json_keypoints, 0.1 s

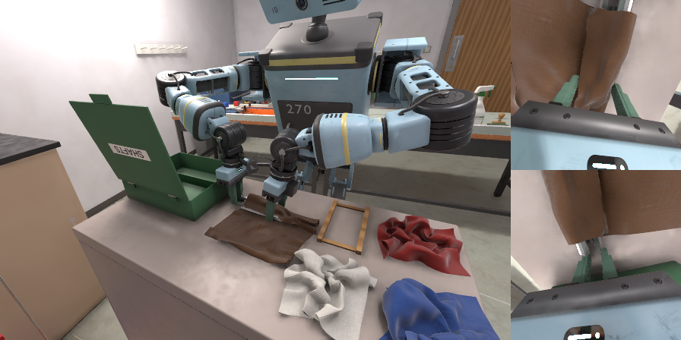R 430 -141 16, 0 0 -100, 100 -7 0, 19. L 437 -3 16, -2 -17 -99, -100 10 0, 61. Base. Camera 946 226 420, -78 -44 -44, -47 88 -5
{"right": {"points": [430.2, -141.6, 136.2, 410.3, -140.0, 16.3, 449.5, -142.9, 16.2]}, "left": {"points": [439.1, 17.2, 134.2, 396.4, 1.1, 16.0, 477.5, -6.7, 15.9]}, "base": [0.0, 0.0, 0.000]}

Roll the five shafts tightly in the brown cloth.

{"right": {"points": [430.2, -135.8, 136.2, 410.3, -134.1, 16.3, 449.5, -136.9, 16.2]}, "left": {"points": [438.9, 17.3, 134.4, 396.3, 1.2, 16.1, 477.3, -6.6, 16.0]}}
